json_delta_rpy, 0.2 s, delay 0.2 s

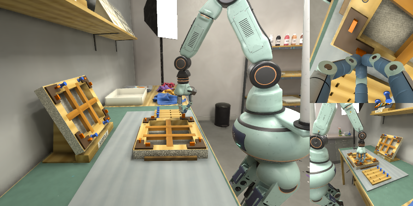R 319 -110 97, -1 0 -100, 100 1 -1, 0, tips 0 -8 148, 7 4 148, -7 4 148. Base. Camera 417 848 398, 5 -97 -26, -100 -5 -4

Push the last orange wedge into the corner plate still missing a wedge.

{"arm": {"position": {"x": -1.0, "y": 0.0, "z": -9.6}, "thumb": {"thumb_x": 0.0, "thumb_y": 2.3, "thumb_z": 0.1}, "index": {"index_x": -2.9, "index_y": -1.5, "index_z": -0.8}, "middle": {"middle_x": 3.3, "middle_y": -1.5, "middle_z": -0.9}}}
